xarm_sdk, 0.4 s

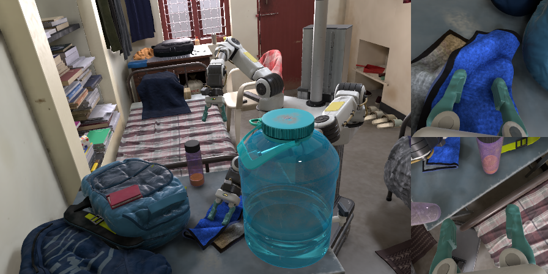R 420 -233 205, 47 23 -85, 43 -90 0, 72. L 727 -1 20, 83 6 -56, 7 -100 0, 38. Camera 1311 515 717, -66 -60 -45, -63 77 -11
right.set_servo_cartesian([419.8, -233.2, 205.1, -179.7, -31.7, 25.1])
right.set_gripper_position(850)
left.set_servo_cartesian([727.1, -0.6, 20.2, 179.9, -56.1, 4.1])
left.set_gripper_position(447)

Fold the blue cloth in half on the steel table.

right.set_servo_cartesian([420.3, -233.3, 204.9, -179.7, -31.7, 25.1])
left.set_servo_cartesian([705.9, -19.0, 18.4, 180.6, -54.5, 1.4])
left.set_gripper_position(449)
